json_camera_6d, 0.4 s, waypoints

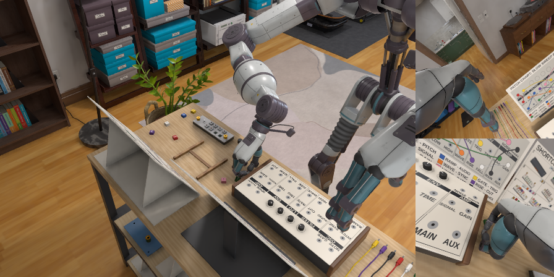R 138 123 1260, 1 76 66, -81 39 -43, 0, tips 24 42 133, 27 72 136, 9 54 86. L 267 95 574, 1 75 66, 86 -35 38, 119, tips 22 14 152, 30 -130 154, 6 -130 154. Base. Camera 936, -1 -75 -66
{"right": {"position": [0.138, 0.123, 1.260], "rotation": [0.582, 0.529, -0.618, -0.813, 0.388, -0.434], "gripper": 0.000, "thumb": [0.024, 0.042, 0.133], "index": [0.027, 0.072, 0.136], "middle": [0.009, 0.054, 0.086]}, "left": {"position": [0.267, 0.095, 0.574], "rotation": [-0.515, -0.561, 0.648, 0.857, -0.346, 0.382], "gripper": 0.119, "thumb": [0.022, 0.014, 0.152], "index": [0.030, -0.130, 0.154], "middle": [0.006, -0.130, 0.154]}, "base": [0.000, 0.000, 0.000]}

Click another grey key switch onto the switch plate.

{"right": {"position": [0.136, 0.108, 1.252], "rotation": [0.582, 0.529, -0.618, -0.813, 0.388, -0.434], "gripper": 0.000, "thumb": [0.025, 0.049, 0.130], "index": [0.028, 0.066, 0.133], "middle": [0.009, 0.053, 0.081]}, "left": {"position": [0.267, 0.095, 0.575], "rotation": [-0.515, -0.561, 0.648, 0.857, -0.347, 0.381], "gripper": 0.119, "thumb": [0.022, 0.014, 0.152], "index": [0.030, -0.130, 0.154], "middle": [0.006, -0.130, 0.154]}, "base": [0.000, 0.001, 0.001]}
